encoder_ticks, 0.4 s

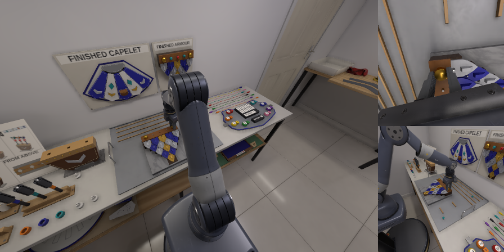R joints 8 43 76 0 62 -108, 563 -67 84, 0 1 -100, -99 -17 0, 26. Torso joints 468. Base. Camera 12 115 675, 61 -33 -72, -48 -88 0
2136,2532,2907,2053,2752,823,26,468,0,0,2048

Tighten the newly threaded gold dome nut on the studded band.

2137,2535,2903,2053,2760,1408,16,468,0,0,2048
